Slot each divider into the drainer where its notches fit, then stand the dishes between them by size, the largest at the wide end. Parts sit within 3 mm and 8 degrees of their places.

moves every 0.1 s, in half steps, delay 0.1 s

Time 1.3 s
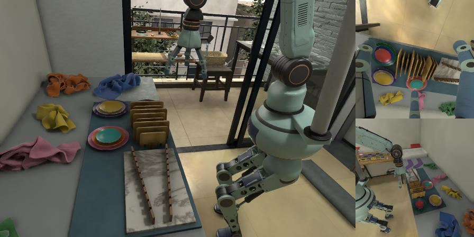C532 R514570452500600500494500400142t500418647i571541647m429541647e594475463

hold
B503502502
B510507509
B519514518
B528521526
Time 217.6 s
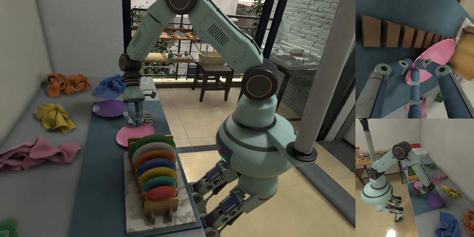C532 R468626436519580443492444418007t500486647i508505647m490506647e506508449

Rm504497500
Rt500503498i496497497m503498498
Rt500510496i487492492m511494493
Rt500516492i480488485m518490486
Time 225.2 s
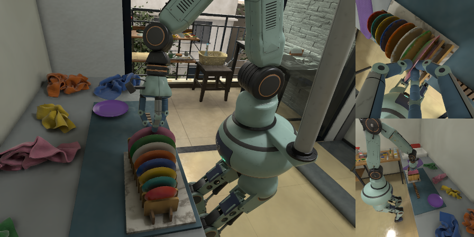C532 R490592381501593463473536589006t500486645i507506647m491506646e551474422

R499482508t500500501
R499470512i502500500
R501464514502500500500t500501500
R501476508
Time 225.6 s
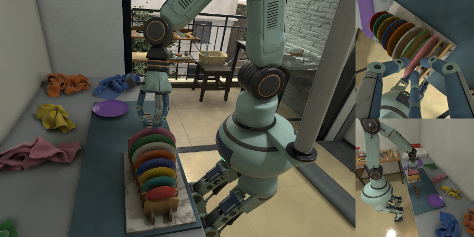C532 R490588383501593463473536589023t500480647i517510647m484510646e554474423

R500492502
hold
hold
R483508519500488500500t500494500i506503500m494503500
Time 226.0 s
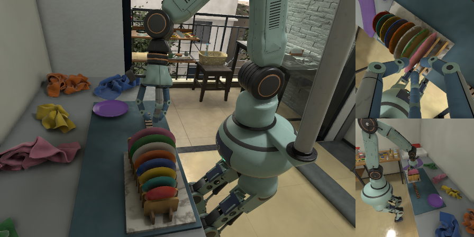C532 R490585384501593464473535590023t500480646i517510647m483510646e557473423

R465516540502478502500t500482500i516509500m484509500
R450522552504470502500
R441526560506464504500
R439528564506462504500
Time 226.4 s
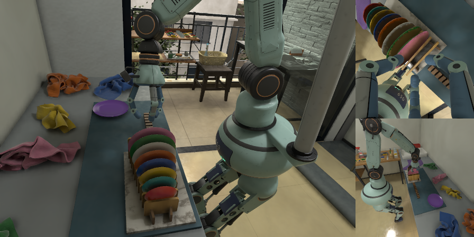C532 R483587391505594465460534585051t500465647i529517647m472516646e549475423

R441528566506462504500
R441528566506462504500
R439528564506462504500
R441528562506462504500
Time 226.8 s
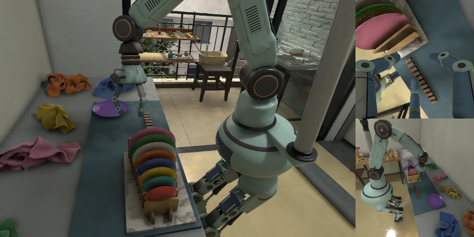C532 R472593404511595471438530573059t500462646i533519647m468519646e533482424

R441530562506462504500
R441530562506464504500
R441530564506462504500
R441530564506462504500
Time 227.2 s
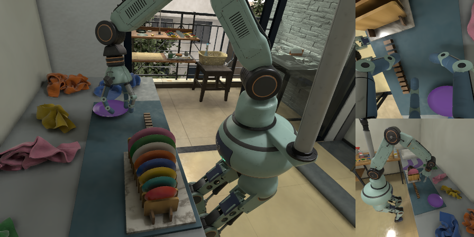C532 R457600420516596479417525550060t500462646i533519647m468519646e519491428

R441530562506462504500
R443530562506462504500
R443530562506462504500
R441532562506464504500
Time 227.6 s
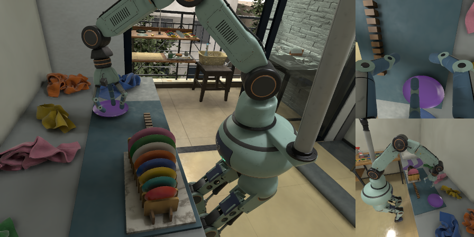C532 R444607434519597487405521524060t500462646i533519647m468519646e508502432

R443532562506464504500
R443530564506462504500
R441530564506462504500
R441532562506462504500
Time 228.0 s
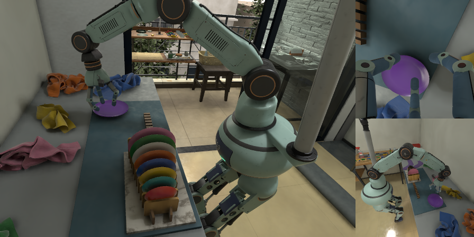C532 R432614448518598496402518497060t500462646i533519647m468519646e498516437

R443530560504464504500
R454524551504470504500
R465520540504476504500
R480512521502486502500
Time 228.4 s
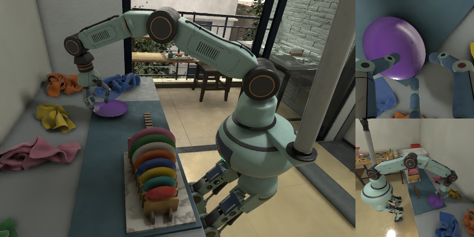C532 R420620461516599503405516472060t500462646i533519647m468519646e491532443

R494504506
hold
hold
R500518498502498502500
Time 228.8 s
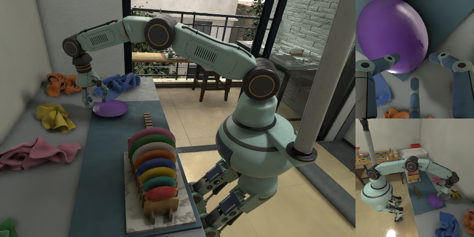C532 R417622464515599505407516466060t500462646i533519647m468519646e490536444

R502536496
R510534499
R520520503
R537508513
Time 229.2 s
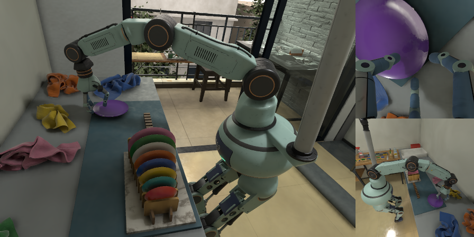C532 R418626463514599506408516465060t500462646i533519647m468519646e490536443

R557502520
R570502525m500499501
R574502526
R576500528i499498500m500498501
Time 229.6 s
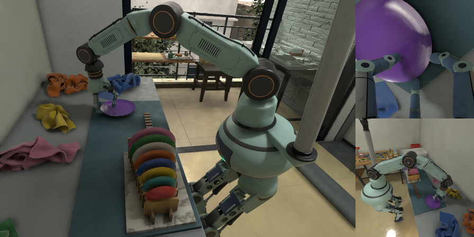C532 R429628467514599506407515465061t500462646i533520647m467520646e495524445

R576502528
R576502528m500497500
R574502526i500498500
R574502526i500498500m500497500
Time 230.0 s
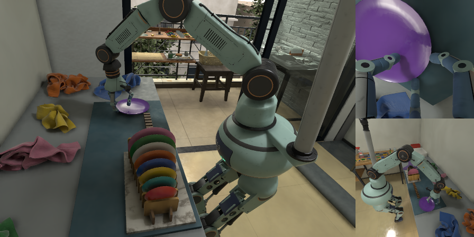C532 R445628473513599506407515465061t500462646i533520647m467520647e502513447

R572500525i500498500m500497500
R564500525
R553502520i499498500m500497500
R531500510
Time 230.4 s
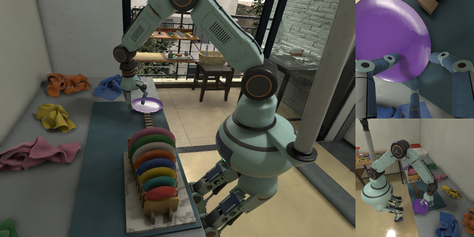C532 R460628479513599506407515465060t500462646i533519647m467519647e509505449

hold
R500494502500500498500
R498488502
R498480500i500501500m501500500
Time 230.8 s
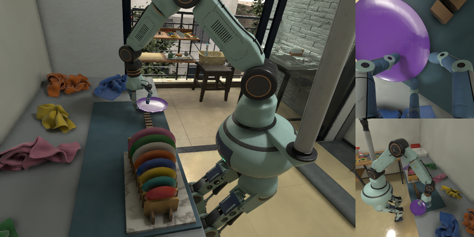C532 R464627480514599506407515465059t500462646i532518647m467517647e510503449

R498476498m500502500
R498482498m500502500
hold
hold
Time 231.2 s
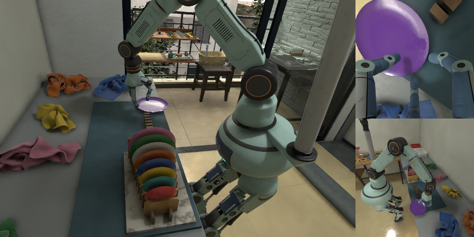C532 R464623480514599506407516465059t500462646i532518647m467518647e512501449

hold
R523496510495498512500t500511500i490494500m511494500
R549494518488498525500
R563492523486498533500t500512500i489494500m511494500
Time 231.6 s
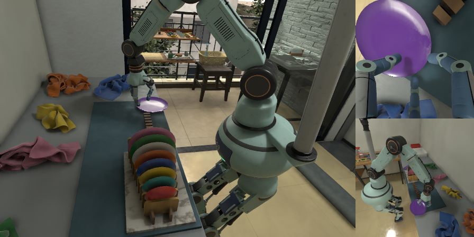C532 R467623481508600503407509464049t500468647i528516647m472516647e514499449

R562492525485498535500t500503500i498499499m502499499
R561494522488498533500t500505498i493496497m508496497
R563496523488498533500t500504500i496498500m505497500
R568496525486498533500i497499501m503498501
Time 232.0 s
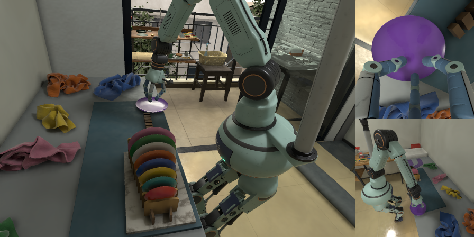C532 R480621486483598493409481464030t500476646i520511645m480511645e526490453

R574498528485498535500t500502501i498499501m501499501
R572500529485498537500t500503499i495497498m505497498
R562504527487498535500t500510496i487492494m514492493
R541520517492498525500t500503499i497498499m504498499
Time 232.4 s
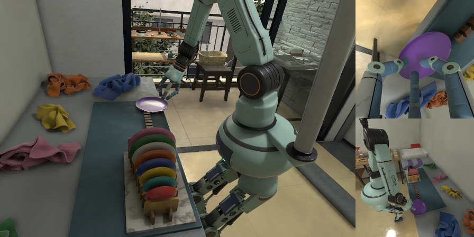C532 R493621492461590483416457466024t500479646i517510646m483510646e536488463

R521534508495498514500t500506498i494496497m507496497
R506526502t500495503i507504504m492505504
hold
hold
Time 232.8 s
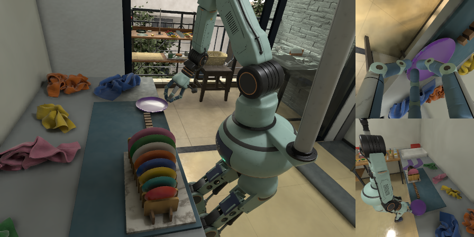C532 R499625494450584479423445468014t500483645i513507645m488507645e538493473

Ri503502501
R498502500
R492506501
R486512501
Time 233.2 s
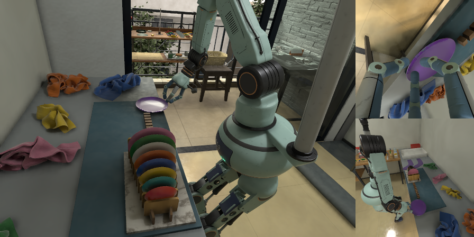C532 R499626494450584479422446468024t500480647i517510647m483510647e537493473

R484516499
R486516495t500506500i495497500m504497500
R492510495
R496504498t500506500i495497500m505497500
